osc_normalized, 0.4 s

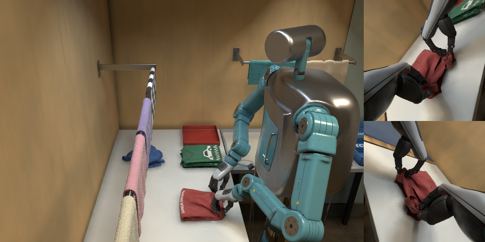R 296 -53 37, 4 2 -100, 88 47 5, 4, tips 15 39 123, 21 58 125, 4 57 125. L 296 81 36, 5 -2 -100, -89 45 -5, 3, tips 16 -41 123, 21 -59 125, 4 -59 124. Base. Camera 467 1136 986, 0 -89 -45, -100 0 0

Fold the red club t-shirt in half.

[-0.032, -0.006, 0.003, 0.000, 0.000, 0.000, 0.55, 0.001, -0.033, 0.002, 0.000, 0.035, -0.001, -0.001, 0.034, 0.000, -0.029, 0.002, 0.002, 0.000, 0.000, 0.000, 0.48, -0.010, 0.106, 0.022, 0.008, -0.070, 0.018, 0.000, -0.049, 0.010, 0.000, 0.000, 0.000]
